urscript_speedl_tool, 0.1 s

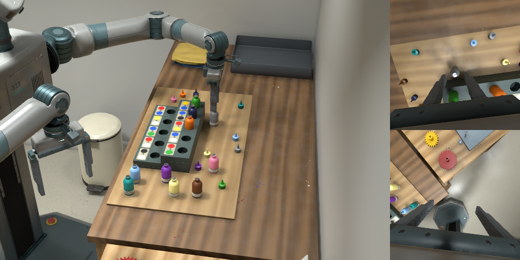R -351 962 1126, 0 100 0, -83 0 -56, 128. L 80 1104 1748, 0 100 0, -16 0 -99, 54. Base. Camera 1211, 0 57 82, 100 0 0

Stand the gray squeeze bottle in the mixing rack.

speedl(in_tool([0.000, 0.000, 0.000, 0.00, 0.00, 0.00]), a=5) # right
rq_move(0) # right
speedl(in_tool([0.001, 0.001, 0.081, 0.00, 0.00, 0.00]), a=5) # left
rq_move(148) # left
set_base([0.000, 0.000, 0.00])
